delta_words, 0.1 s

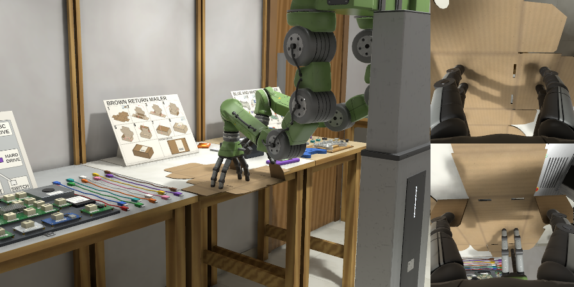R 148 445 2015, -20 95 -23, 75 -1 -67, 126, tips 19 -87 138, 18 83 141, -18 101 131, -18 -101 131. L 57 485 1880, -1 100 0, -67 0 -74, 126, tips 18 73 147, 18 -74 147, -18 -74 146, -18 74 146. Base. Camera 500, 0 18 98, 100 0 0

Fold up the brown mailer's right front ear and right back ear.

R left 14 down 9 near 14 tipaway 0t500500500i500501502m500499500r500501500 L right 1 down 6 near 1 tipright 1 close 10t500496501i500501500m500501501r500497501 B500500500
